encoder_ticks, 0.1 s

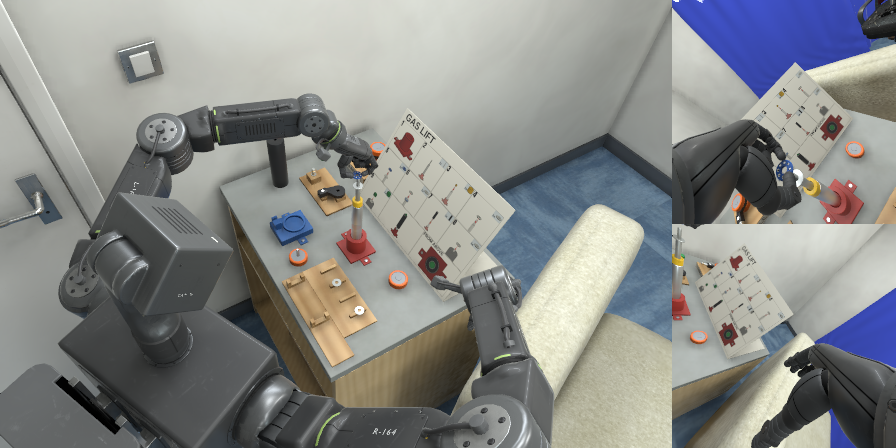R joints -4 133 -1 123 97 -33 46, 466 -326 1046, 0 0 -100, 100 0 0, 81, tips 13 -10 103, 18 89 104, 3 90 105, -11 90 102, -24 88 86. L joints 105 26 -103 71 109 -51 1, 638 55 1023, -5 -6 -100, -74 68 0, 10, tips 14 -23 91, 15 -53 92, 5 -37 55, -9 -35 49, -18 -34 44. Torso joints 673. Base. Camera -88 -389 1865, 53 37 -77, 56 -83 -1
1999,3565,2038,3451,3149,1677,2575,81,13,-10,103,18,89,104,3,90,105,-11,90,102,-24,88,86,3243,2345,873,2859,3284,1467,2058,10,14,-23,91,15,-53,92,5,-37,55,-9,-35,49,-18,-34,44,673,0,0,2048

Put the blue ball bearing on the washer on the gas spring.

1998,3565,2038,3451,3148,1677,2576,81,13,-10,103,18,89,104,3,90,105,-11,90,102,-24,88,86,3235,2344,869,2853,3278,1476,2056,0,14,-27,89,16,-48,89,5,-37,54,-9,-36,48,-18,-35,44,673,0,0,2048
